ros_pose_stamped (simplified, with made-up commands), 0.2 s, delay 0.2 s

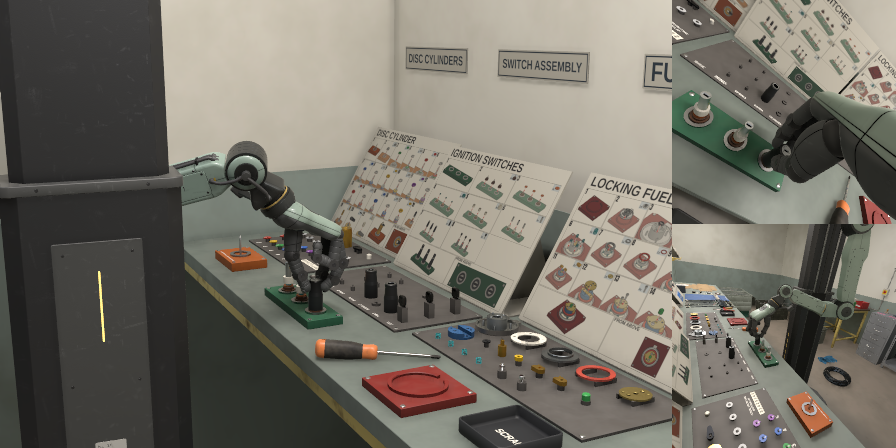R 17 -391 893, -3 -3 -100, 10 -100 3, 11, tips 20 38 148, 32 67 150, 7 71 149, -13 52 67. Base. Camera -1456 63 1347, 92 -31 -22, -32 -95 -1
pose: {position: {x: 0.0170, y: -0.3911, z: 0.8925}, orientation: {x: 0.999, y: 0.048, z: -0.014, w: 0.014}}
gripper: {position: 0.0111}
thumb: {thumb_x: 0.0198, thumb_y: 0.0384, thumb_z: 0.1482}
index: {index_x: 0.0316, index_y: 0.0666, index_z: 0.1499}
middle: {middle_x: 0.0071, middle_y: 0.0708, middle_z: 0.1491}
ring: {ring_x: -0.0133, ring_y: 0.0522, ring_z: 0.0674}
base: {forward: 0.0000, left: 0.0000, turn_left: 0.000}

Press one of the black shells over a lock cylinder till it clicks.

pose: {position: {x: 0.0167, y: -0.3911, z: 0.8917}, orientation: {x: 0.999, y: 0.048, z: -0.014, w: 0.014}}
gripper: {position: 0.0114}
thumb: {thumb_x: 0.0198, thumb_y: 0.0373, thumb_z: 0.1483}
index: {index_x: 0.0313, index_y: 0.0673, index_z: 0.1495}
middle: {middle_x: 0.0078, middle_y: 0.0713, middle_z: 0.1491}
ring: {ring_x: -0.0133, ring_y: 0.0523, ring_z: 0.0674}
base: {forward: 0.0001, left: 0.0000, turn_left: -0.001}
